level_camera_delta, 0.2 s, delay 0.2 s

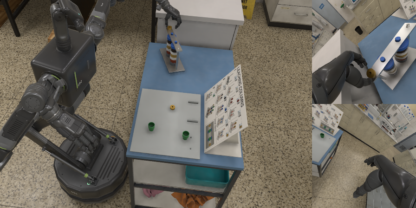R -240 856 563, 0 100 0, 95 0 -32, 96, tips 15 -12 123, 21 106 124, 4 106 125, -13 107 122, -28 104 102. L 145 1085 1609, 0 100 0, -99 0 14, 43, tips 18 -13 125, 24 -71 125, 6 -71 125, -10 -40 66, -21 -39 59. Base. Camera 1283, 3 76 65, 100 -3 0

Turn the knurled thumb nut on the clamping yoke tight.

R502500501500500500500 L529502483500500500490t494489499i500501500m500500500r500500500l500500500 B500500500
